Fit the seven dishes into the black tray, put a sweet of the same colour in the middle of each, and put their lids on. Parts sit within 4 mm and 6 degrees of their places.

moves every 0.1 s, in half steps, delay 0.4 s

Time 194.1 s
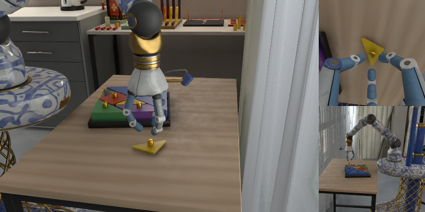C523 R489587415499600500449500414032t500476646i520512646m479512646e445475461

R502520501
R503530499t500503500i497498500m504498500
R503534499t500503500i497498500m504498500
R502530501t500503500i497498500m504498500
R500520500t500503500i497498500m504498500
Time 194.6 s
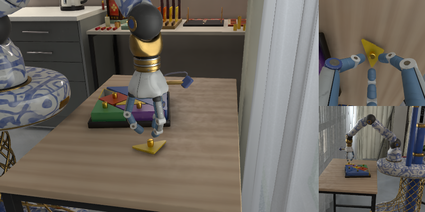C523 R489588415499600500449500414031t500477646i520511646m480512646e445476461

R498510499t500503500i496498500m504498500
Rt500503501m504497500
Rt500503501i496498500m504497500
R500496500t500504500i496498500m504497500
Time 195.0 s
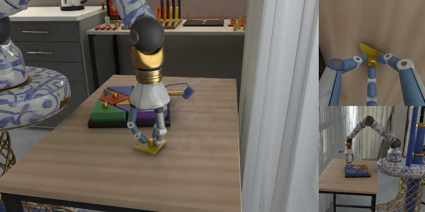C523 R490596415499600500449500414020t500481646i516509646m485509647e448479460

R500486500t500505500i500501500m500501500
R499470504500498500500t500503498i496498498m505498497
R495448509500496500500t500507496i489494494m512494493
R490430518500490500500t500511494i483490490m518489489
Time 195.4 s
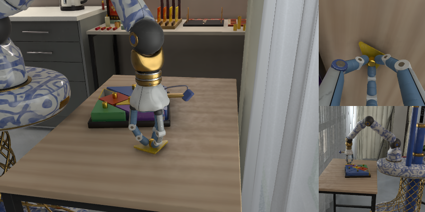C523 R490596415499600500449500414013t500484647i513507647m488506647e449480460

R481428538500480500500t500512494i483490489m517490489
R471438556500472500500i484491490
R464458570500466500500
R463478572500464500500
